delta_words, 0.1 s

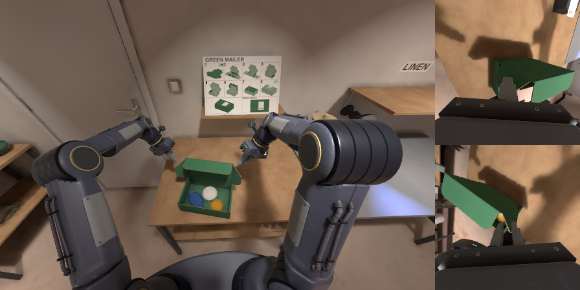R 113 498 432, -41 91 1, 83 37 42, 17. L -212 549 491, 49 87 -8, 85 -50 -14, 0. Base. Camera 768, 0 68 74, 100 0 0

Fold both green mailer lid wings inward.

R right 16 down 24 near 1 tipnear 7 cw 18 tipleft 4 close 7 L right 0 tipaway 0 B500500500
